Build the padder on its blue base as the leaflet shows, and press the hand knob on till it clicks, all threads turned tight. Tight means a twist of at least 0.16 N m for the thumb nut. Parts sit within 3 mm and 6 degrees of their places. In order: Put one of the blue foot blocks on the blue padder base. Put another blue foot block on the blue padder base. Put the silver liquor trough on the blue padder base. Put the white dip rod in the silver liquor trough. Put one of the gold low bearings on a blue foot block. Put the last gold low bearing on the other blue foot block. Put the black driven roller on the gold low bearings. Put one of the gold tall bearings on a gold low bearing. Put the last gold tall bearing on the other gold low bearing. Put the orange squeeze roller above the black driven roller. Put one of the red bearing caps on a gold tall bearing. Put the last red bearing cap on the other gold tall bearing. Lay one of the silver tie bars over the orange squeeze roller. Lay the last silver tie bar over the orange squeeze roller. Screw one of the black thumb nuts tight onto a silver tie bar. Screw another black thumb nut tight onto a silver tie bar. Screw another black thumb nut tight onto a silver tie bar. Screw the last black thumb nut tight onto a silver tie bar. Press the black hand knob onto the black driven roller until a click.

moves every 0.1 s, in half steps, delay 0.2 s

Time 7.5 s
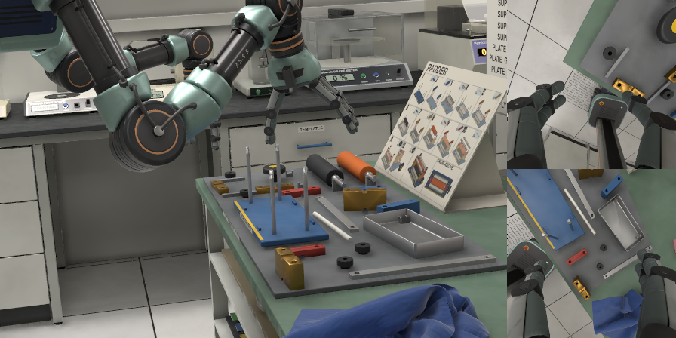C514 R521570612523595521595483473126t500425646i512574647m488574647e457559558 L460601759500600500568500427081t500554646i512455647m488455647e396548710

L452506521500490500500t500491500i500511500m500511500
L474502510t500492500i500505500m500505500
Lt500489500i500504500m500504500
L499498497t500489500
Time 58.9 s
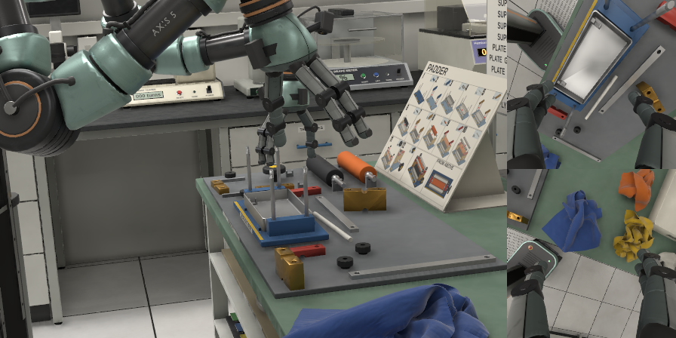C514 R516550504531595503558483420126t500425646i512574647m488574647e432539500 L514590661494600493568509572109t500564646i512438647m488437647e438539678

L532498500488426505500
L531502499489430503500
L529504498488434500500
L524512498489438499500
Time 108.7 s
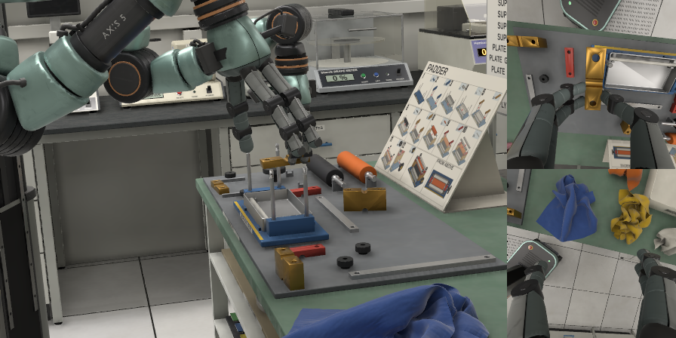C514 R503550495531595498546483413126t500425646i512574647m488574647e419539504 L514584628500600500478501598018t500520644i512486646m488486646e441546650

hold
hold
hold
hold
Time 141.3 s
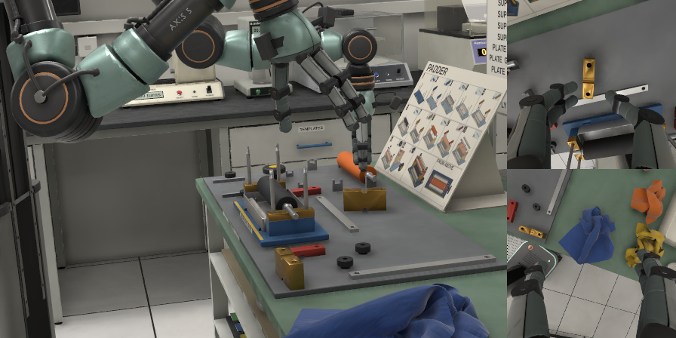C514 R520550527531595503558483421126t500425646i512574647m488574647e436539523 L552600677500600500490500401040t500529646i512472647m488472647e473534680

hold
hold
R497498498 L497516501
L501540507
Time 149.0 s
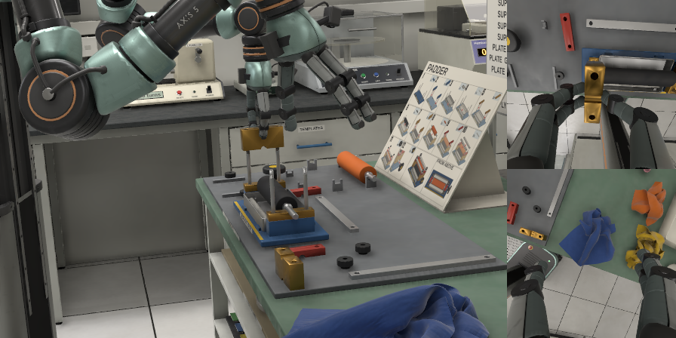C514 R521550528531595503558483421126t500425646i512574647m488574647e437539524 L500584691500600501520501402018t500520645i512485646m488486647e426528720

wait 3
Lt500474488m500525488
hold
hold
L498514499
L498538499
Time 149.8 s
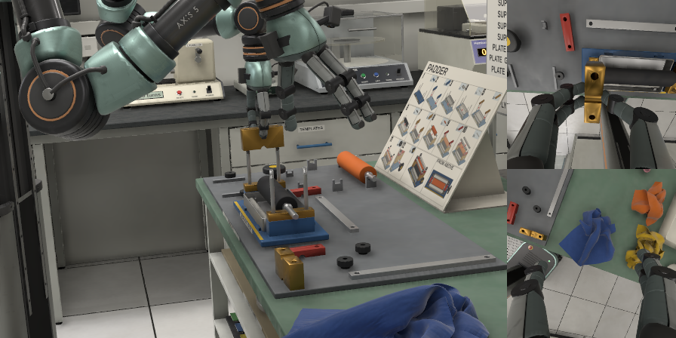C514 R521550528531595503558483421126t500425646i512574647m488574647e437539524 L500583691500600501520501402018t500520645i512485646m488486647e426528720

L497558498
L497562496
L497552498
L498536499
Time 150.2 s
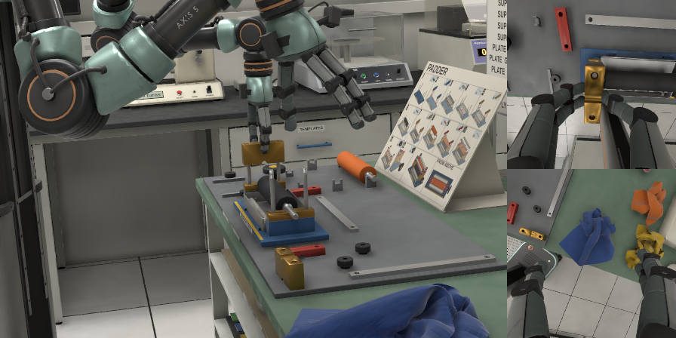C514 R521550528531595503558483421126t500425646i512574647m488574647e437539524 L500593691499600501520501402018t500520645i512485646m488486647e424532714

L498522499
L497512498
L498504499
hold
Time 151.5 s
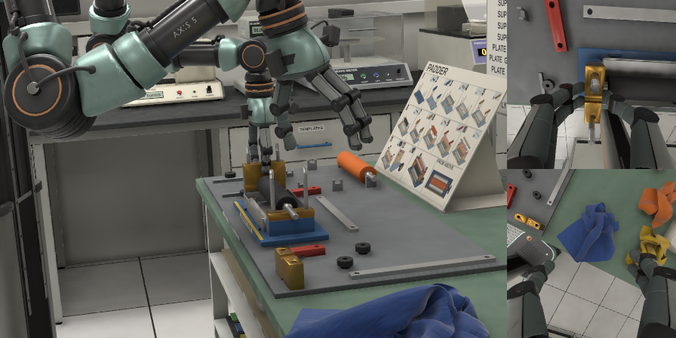C514 R520560521525597507573486433104t500438646i512560647m488560647e433536514 L500602691500600501520501402023t500523645i512483647m488483647e423536708

R488574443494456510500t500506500i500489500m500489500 L500428500t500502500m500493499
R489576441491456511500t500507500i500488500m500488500 L506418501
R489576441490456510500t500508500i500488500m500488500 L527426497t500499500i500498500
R490574444491458509500t500509500i500488500m500488500 L549448495
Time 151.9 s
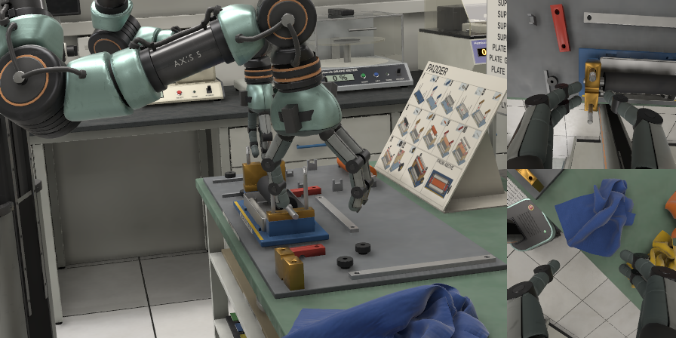C514 R518574510514599510590492456086t500445646i512548647m488548647e432534511 L500593690500600501520501402033t500527645i512477647m488476647e424533713

R488574443489458508500t500509500i500488500m500488500 L554464494497500501500
R489570446489460508500t500509500i500495500m500495500 L545478493
R490558456490466506500t500509500i500495500m500495500 L524490495498500499500
R491542467491474504500t500511500i500496500m500496500
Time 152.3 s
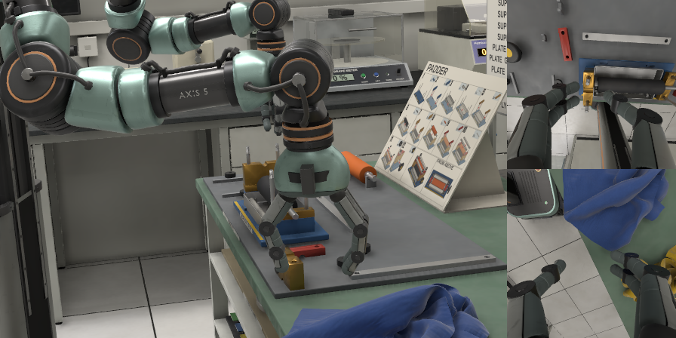C514 R515591497504600506599497487062t500454646i512534647m488534647e435534511 L509581689500600500520500402034t500526645i512475647m488475646e434533714

R491520483495484502500t500511500 L496498503
R496504495t500507499i500493499m500493499
Rt500503500i500499500m500499500
Rt500502500
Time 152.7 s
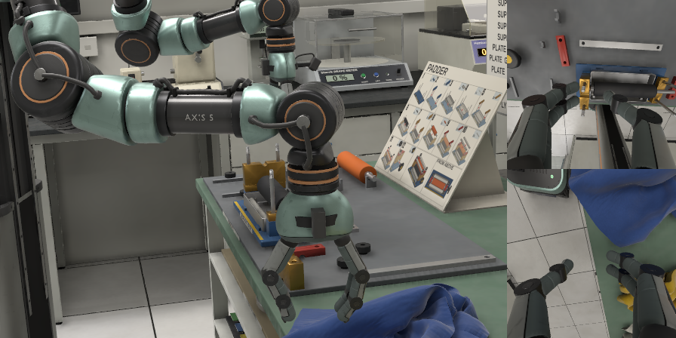C514 R514601490500600501600500507045t500466646i512529647m488529647e438533512 L512580689500600500520500402034t500526645i512475647m488475646e436534712

hold
hold
L497500501
R500496500 L496500503
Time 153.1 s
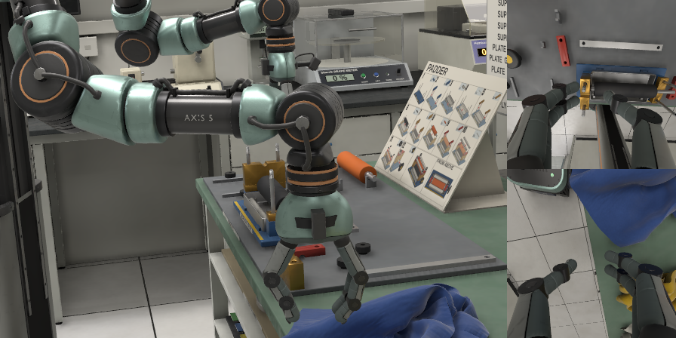C514 R514601490500600500600500507040t500470646i512527647m488527647e438533512 L512580689500600500520500402034t500526645i512475647m488475646e437534712

hold
R499498502
hold
hold
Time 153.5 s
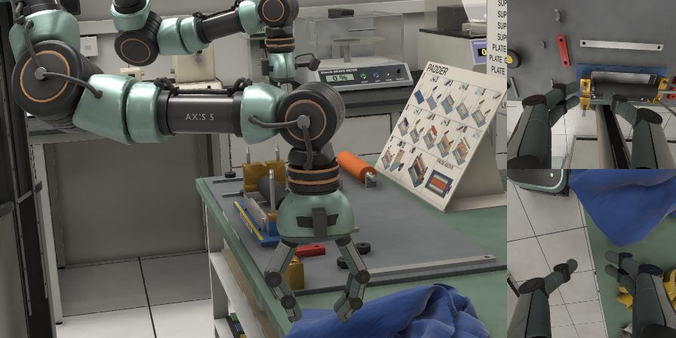C514 R514601490500600500600500507039t500471646i512527647m488527647e439533512 L512580689500600500520500402034t500526645i512475647m488475646e436533712

B499503501
B496510503
B492521507
B488533511
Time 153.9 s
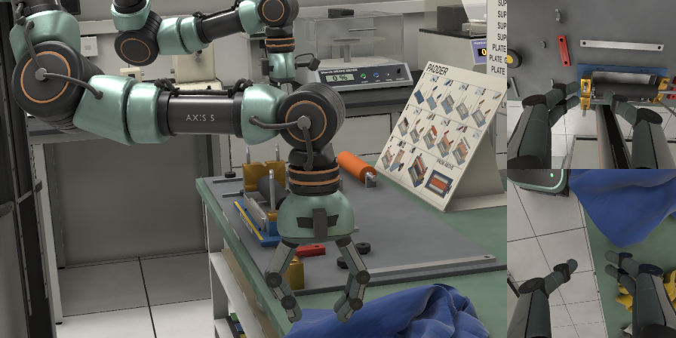C514 R515601491500600501600500507039t500471646i512527647m488527647e438533514 L511580690500600500520500402034t500526645i512475647m488475646e436533714

B484543514
L497502514 B480551516
B477556518
B476559520
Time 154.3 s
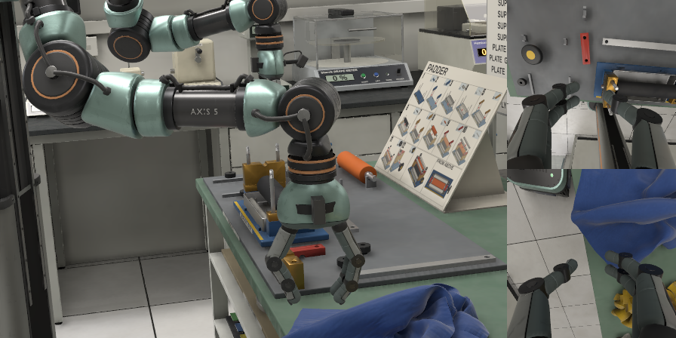C514 R515601509500600501599500510039t500471646i512527647m488527647e438534527 L505580708500600500523500403034t500526645i512475647m488475646e430533727

B475561521
B476561520
B476560520
B478555518
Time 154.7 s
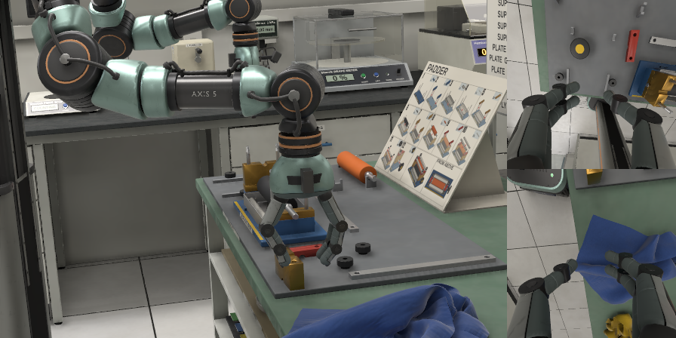C514 R513601547500600500599500517039t500471646i512527647m488527647e435533562 L490580745500600500529500404034t500526645i512475647m488475646e412533760

B481549516
B484541513
B488531510
B492520507
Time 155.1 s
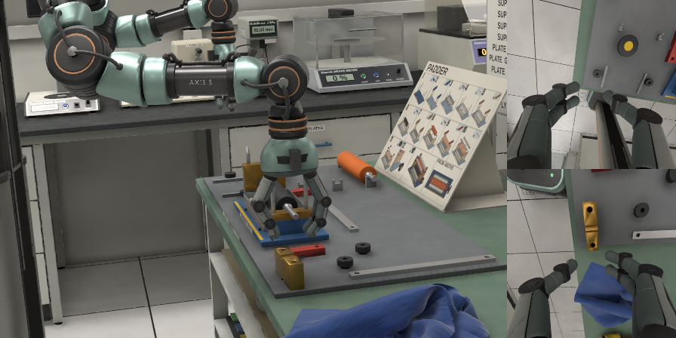C514 R510600572500600500598500521039t500471646i512527647m488527647e432533580 L478580769500600499534499406034t500526645i512475647m488475646e402533778

hold
hold
hold
hold
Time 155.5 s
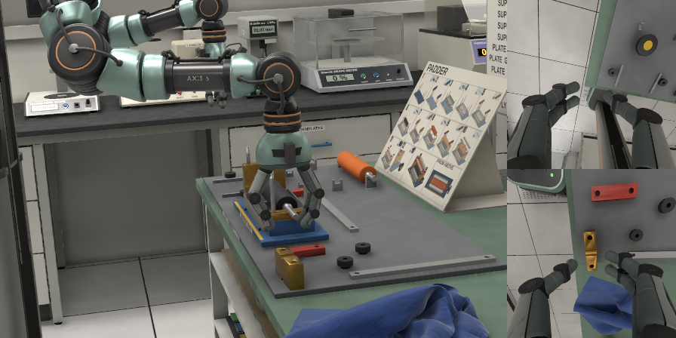C514 R508600581500600500597500523039t500471646i512527647m488527647e430533591 L474580777500600499535499406034t500526645i512475647m488475646e396534787

hold
hold
hold
hold
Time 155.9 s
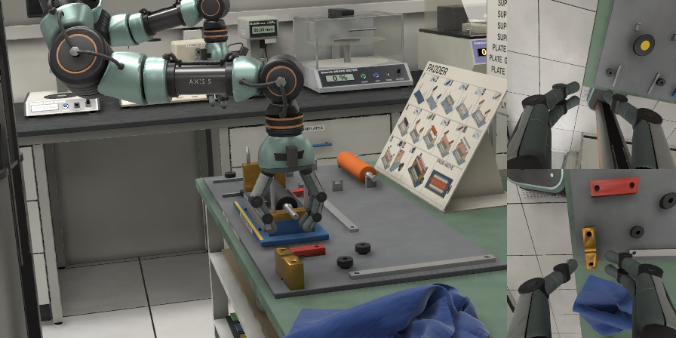C514 R509601580500600500597500523039t500471646i512527647m488527647e430533590 L474580776500600500535500406034t500526645i512475647m488475646e396533787

hold
hold
hold
R496518503500498500500
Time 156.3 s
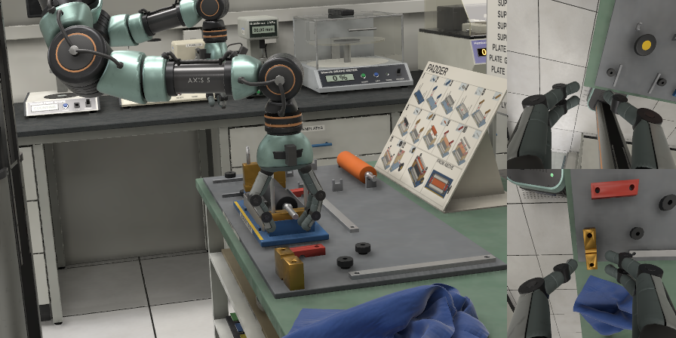C514 R509601580500600500597500523039t500471646i512527647m488527647e430533590 L474580776500600500535500406034t500526645i512475647m488475646e396534787

R493538505
R494554506500498500500
R496558503
R497548501
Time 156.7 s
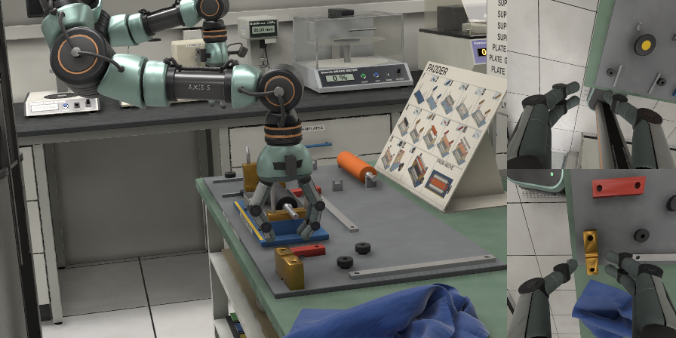C514 R508606581500600500597500524039t500471646i512527647m488527647e431534592 L474580776500600500535500406034t500526645i512475647m488475646e396534787

R498532499
R498518499
R498510499
hold
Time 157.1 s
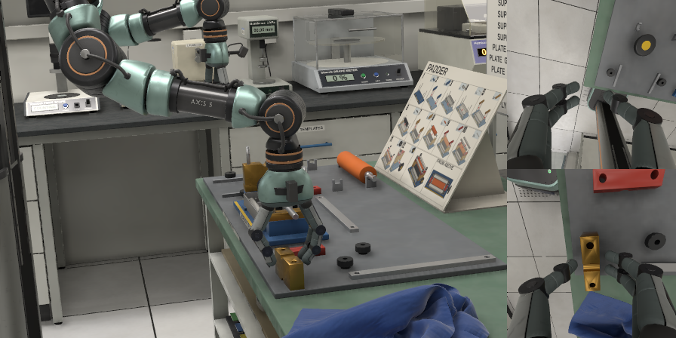C514 R508616581500600501597500524039t500471646i512527647m488527647e433534595 L474580776500600500535500406034t500526645i512475647m488475646e396534787

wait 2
R497498501
Rt500505500i500495500m500495500
R498498499
Rt500505500i500495500m500495500
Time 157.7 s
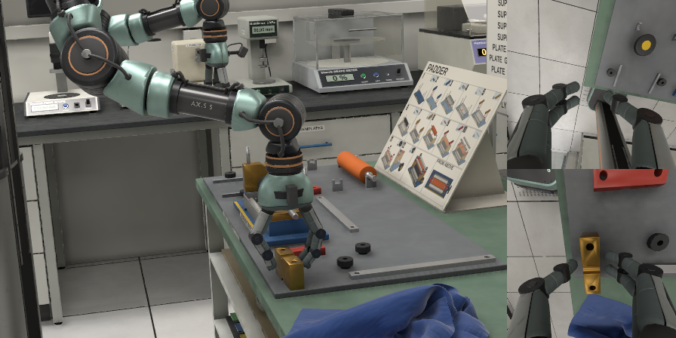C514 R508617581500600500597500524038t500471646i512527647m488527647e434535596 L474580776500600500535500406034t500526645i512475647m488475646e396533787

Rt500505500i500495500m500495500
R498498499t500505500i500495500m500495500
Rt500505500i500495500m500495500
Rt500505500i500495500m500495500
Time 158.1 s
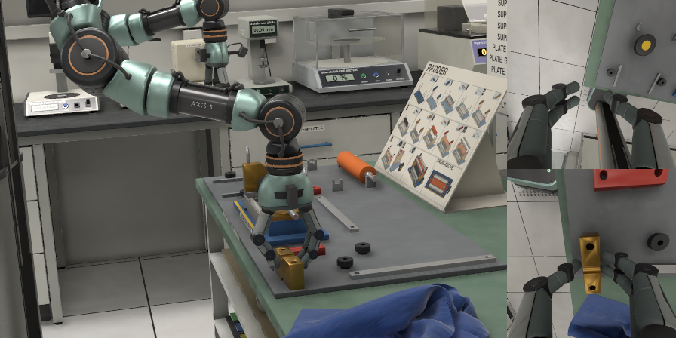C514 R508617581500600500597500524027t500477646i512521647m488521647e434534596 L474580776500600500535500406034t500526645i512475647m488475646e396533787

Rt500503500i500494500m500498500
Rt500510496i500492497m500492497
Rt500520490i500485493m500484493
R498494499t500528485i500478490m500478490
R497470501
R499442502498498499500m500478491
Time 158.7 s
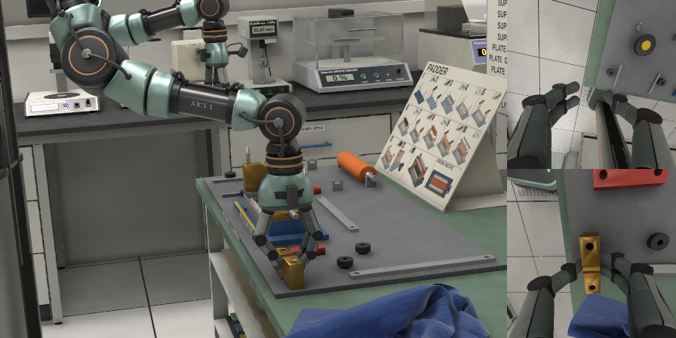C514 R508617581500600500597500524019t500482645i512517647m488518646e434534596 L474580776500600500535500406034t500526645i512475647m488475646e396534787

R501418507498492499500
R499406518500484500500
R501416539500464500500
R504434562500444500500
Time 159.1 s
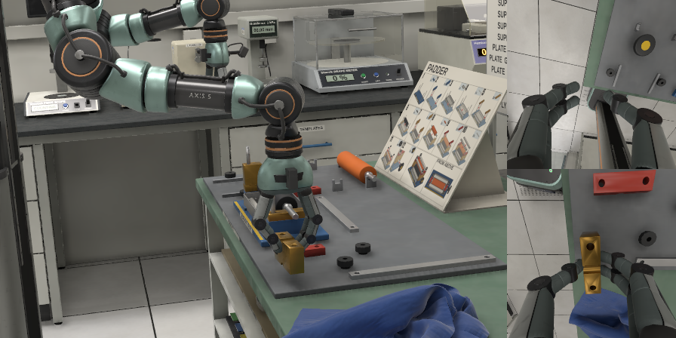C514 R508608581500600500596500526017t500482645i512517646m488517646e431535593 L474580776500600500535500406034t500526645i512475647m488475646e396533787

R507444577500430500500
R508444580500428500500
R507444582500426500500
R505444581500424500500
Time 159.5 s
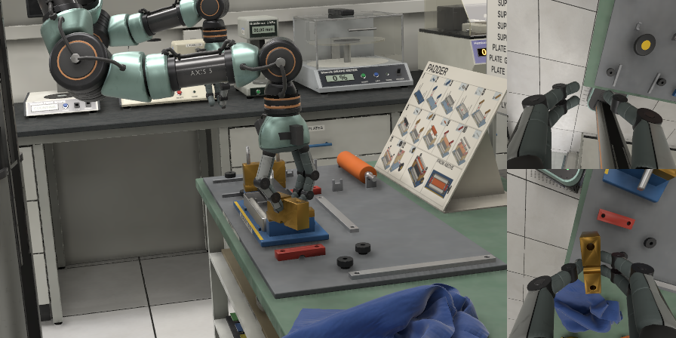C514 R510593594500600500576500565017t500483645i512517646m488517647e430537598 L474580776500600500535500406034t500526645i512475647m488475646e396533787

R504444578500424500500
R504448578502426501500
R506460575502430501500
R507472570500434500500
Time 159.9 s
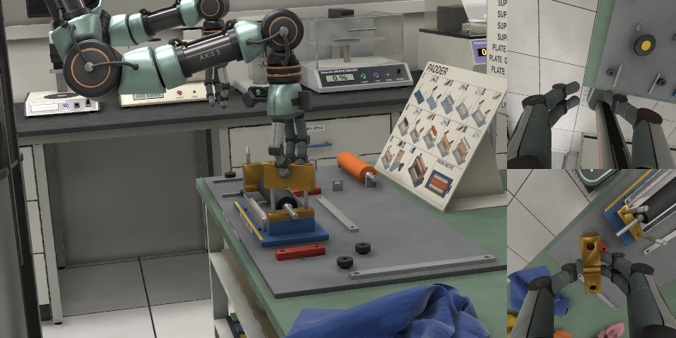C514 R511582611500600500531500595017t500483645i512517646m488517647e433539611 L474580776500600500535500406034t500526645i512475647m488475646e396533787

R504488559500444500500
R501498547500456500500
R500500525500476500500
hold
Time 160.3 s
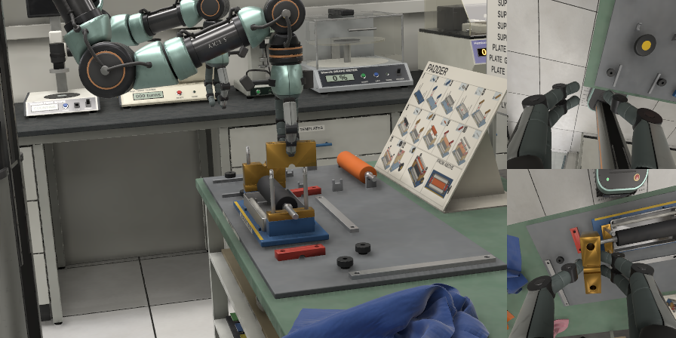C514 R512579624500600500491500600017t500483645i512517646m488517647e435540621 L474580777500600500535500406034t500526645i512475647m488475646e396533787

hold
hold
hold
hold
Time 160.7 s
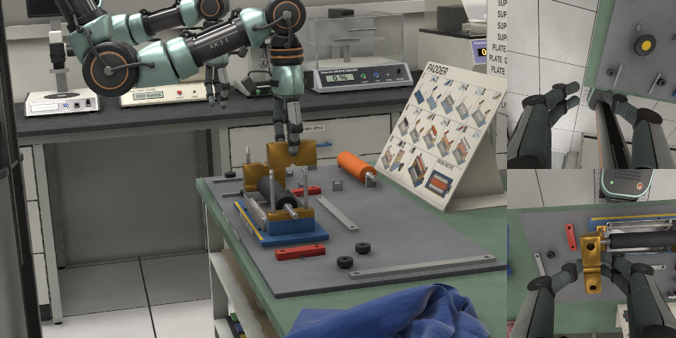C514 R513579627500600500480500598017t500483645i512517647m488517647e435540624 L474580776500600500535500406034t500526645i512475647m488475646e396533787

hold
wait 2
R495494497500498500500t500526487i500477490m500477490
hold
hold
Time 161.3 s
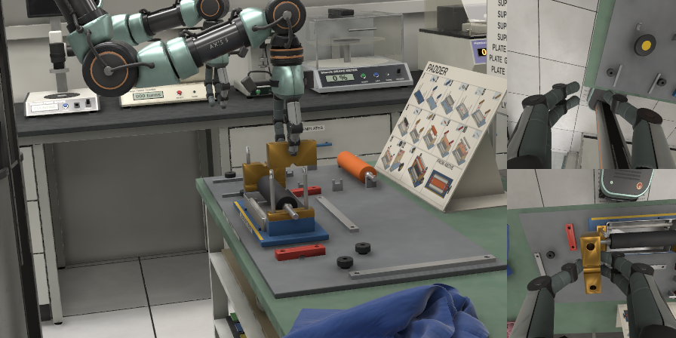C514 R513579627500600500480500598017t500483645i512517647m488517647e435540624 L474580776500600500535500406034t500526645i512475647m488475646e396533787

hold
R492494514501500498500
R489498528503500499500
R486500533504500500500
R489498528504500500500
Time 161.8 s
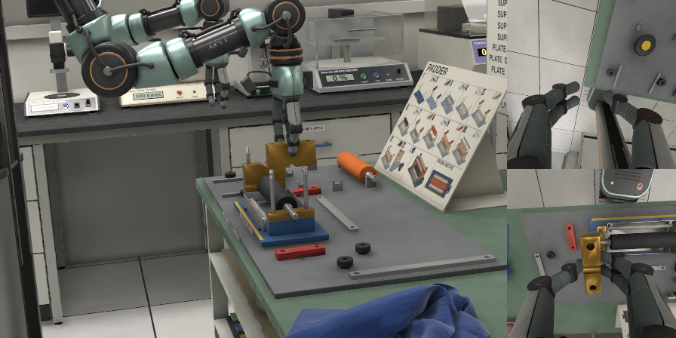C514 R512580627500600500480500598017t500482645i512517646m488517647e434540624 L474580776500600500535500406034t500526645i512475647m488475646e396533787

R491500516
R495502504
R497504498
R498502499
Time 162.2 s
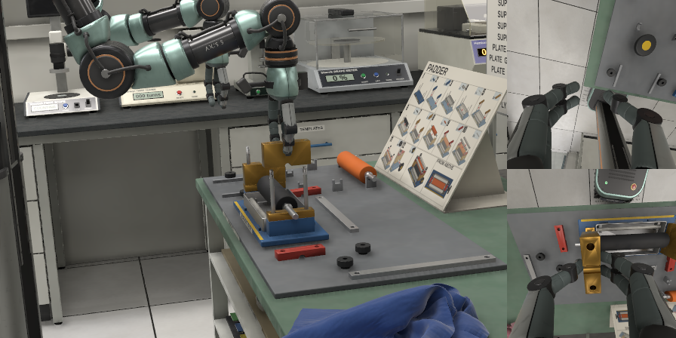C514 R510581633500600503480497598017t500482645i512517646m488517647e433541628 L474580777500600500535500406034t500526645i512475647m488475646e396533787

R498504499
R498506499
R498506499
R498506499
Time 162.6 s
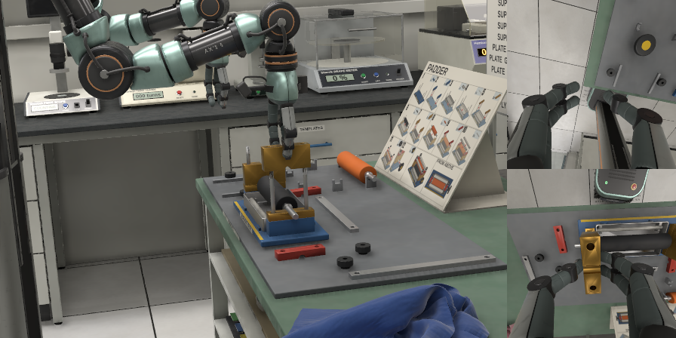C514 R510582633500600503479497598017t500483645i512517646m488517646e432541628 L474580776500600500535500406034t500526645i512475647m488475646e396533787

hold
hold
R498496499
R500490500
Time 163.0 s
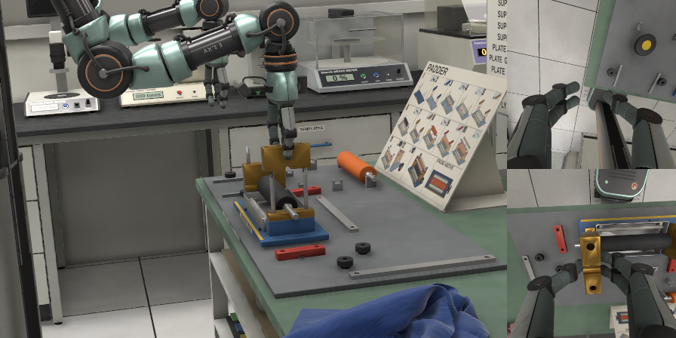C514 R510582633500600503479497598017t500483645i512517646m488517646e433541628 L474580777500600500535500406034t500526645i512475647m488475646e396534787

hold
R498496499
R497502498
R494504499
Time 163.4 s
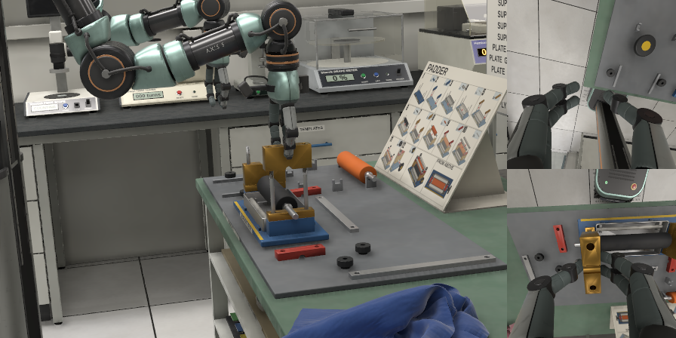C514 R511582633500600503479497598017t500482645i512517646m488517646e433541628 L475580776500600500535500406034t500526645i512475647m488475646e396534787

R496500500
hold
hold
R497494498
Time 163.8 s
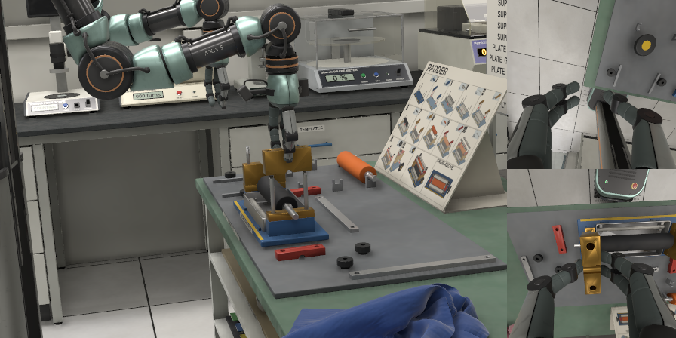C514 R511584634500600503479497598017t500482645i512517646m488517646e432541628 L474580777500600500535500406034t500526645i512475647m488475646e396533787

hold
hold
R497516498
R497540498
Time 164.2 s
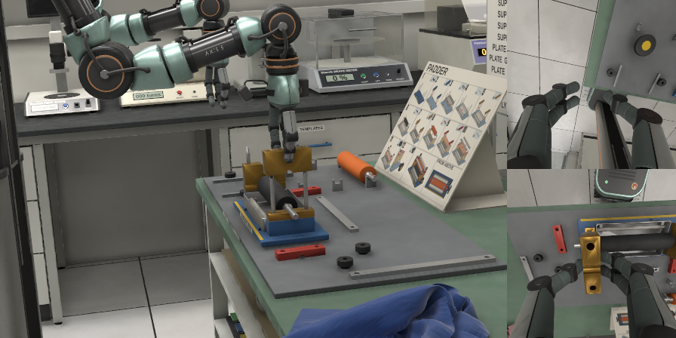C514 R511584633500600503479497598017t500482645i512517646m488517646e432541628 L474580777500600500535500406034t500526645i512475647m488475646e396533787

R497558498
R495568497
R497552498t500525488
R497538498
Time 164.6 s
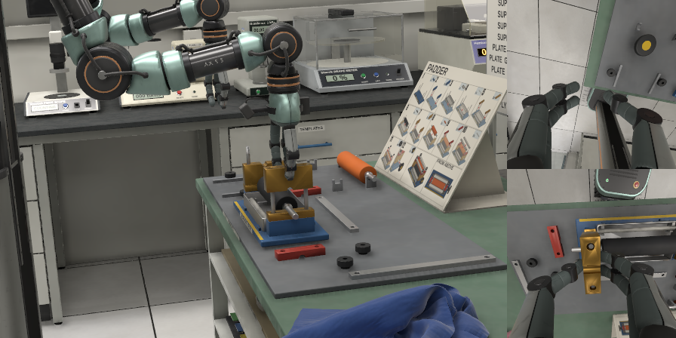C514 R511594634500600503480497598017t500482645i512517646m488517646e431541628 L474580777500600500535500406034t500526645i512475647m488475646e396533787

R497524498
R497512498
R497504498
hold
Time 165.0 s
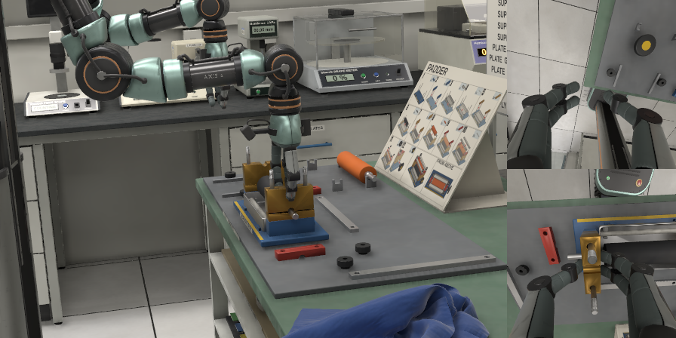C514 R511602634500600503480497598017t500482645i512517647m488517646e431542628 L474580777500600500535500406034t500526645i512475647m488475646e396533787

hold
hold
R497502498t500513495i500488496m500488496 L522500510500520500500t500509500i500491500m500491500
R497500498t500499500i500499500m500499500 L547502522500542500500t500512500i500488500m500488500
Rt500498500i500501500m500501500 L569504532500558500500
